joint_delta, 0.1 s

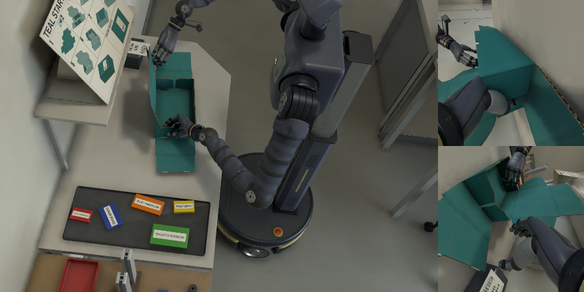R joints 69 58 -94 90 121 -29 -106, 582 -236 136, 57 7 -82, -12 99 0, 73, tips 15 3 124, 21 91 125, 4 91 125, -12 92 122, -26 93 108. L joints 10 33 -54 104 -7 -26 -27, 485 69 36, 81 9 -58, -12 99 0, 0, tips 16 -39 123, 20 -51 125, 5 -49 123, -12 -46 121, -27 -47 109. Torso joints 774. Base. Camera 329 1092 1531, -3 -55 -83, -99 -10 10

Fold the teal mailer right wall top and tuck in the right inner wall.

R465562541507544446441501t500500501i500500500m499500500r500500500l498500500 L492496507484485519500501t503466482i498522489m500508495r501505497l500500500 B500500500
